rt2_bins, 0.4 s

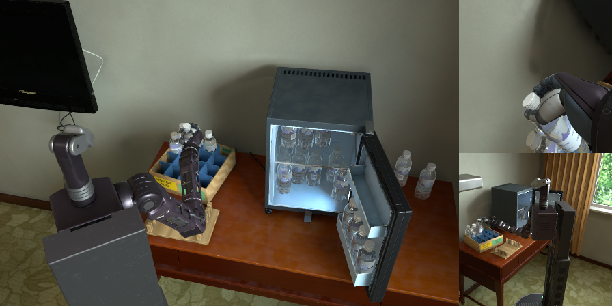R 556 -465 242, 99 17 -1, 17 -99 2, 23, tips 13 21 104, 19 58 105, 6 55 105, -9 36 47, -18 35 43. Base. Camera -906 -26 1425, 69 -30 -66, -42 -91 -3

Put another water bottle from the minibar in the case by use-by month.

0 136 126 111 131 138 128 229 128 128 128 128 128 128 128 128 128 128 128 128 128 128 128 128 128 128
